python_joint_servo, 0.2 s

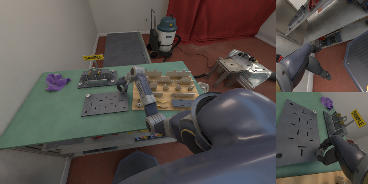R joints -2 31 9 78 21 -82 -44, 571 -158 908, -1 0 -100, 77 63 -1, 17, tips 15 28 124, 23 61 125, 6 59 125, -10 43 56, -22 42 51. L joints -26 -31 8 37 17 30 4, 92 271 522, 0 0 -100, -100 0 0, 96, tips 15 12 123, 21 -106 124, 4 -106 125, -13 -107 122, -28 -104 102. Torso joints 651. Base. Head -28 52. Camera 99 -34 1505, 54 -29 -79, -47 -88 0
right.servo_j([-0.029, 0.536, 0.155, 1.363, 0.372, -1.437, -0.774])
right.gripper.move(0.017)
right.move_thumb(0.015, 0.028, 0.124)
right.move_index(0.023, 0.061, 0.125)
right.move_middle(0.006, 0.059, 0.125)
right.move_ring(-0.010, 0.043, 0.056)
right.move_little(-0.022, 0.042, 0.051)
left.servo_j([-0.455, -0.546, 0.134, 0.642, 0.291, 0.531, 0.066])
left.gripper.move(0.096)
left.move_thumb(0.015, 0.012, 0.123)
left.move_index(0.021, -0.106, 0.124)
left.move_middle(0.004, -0.106, 0.125)
left.move_ring(-0.013, -0.107, 0.122)
left.move_little(-0.028, -0.104, 0.102)
torso.move(0.651)
base.move(0.000, 0.000, 0.000)
head.move(-0.489, 0.914)

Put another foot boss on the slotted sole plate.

right.servo_j([-0.030, 0.532, 0.155, 1.362, 0.374, -1.425, -0.776])
right.gripper.move(0.002)
right.move_thumb(0.016, 0.043, 0.120)
right.move_index(0.022, 0.053, 0.122)
right.move_middle(0.006, 0.053, 0.122)
right.move_ring(-0.010, 0.042, 0.056)
right.move_little(-0.021, 0.041, 0.051)
head.move(-0.487, 0.914)
